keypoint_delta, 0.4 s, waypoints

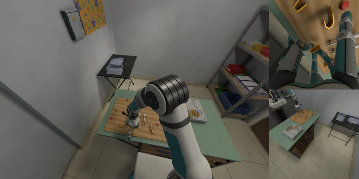R -11 813 384, 0 100 0, 100 0 3, 13, tips 0 -15 146, 101 -33 139, 7 13 145, -7 12 145, -101 -33 139. Base. Head 11 44. Camera 1713, 0 70 72, 100 0 0

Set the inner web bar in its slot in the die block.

R577479525515500494485500507t500521487i499500500m494483490r507485490l509503505 B500500500
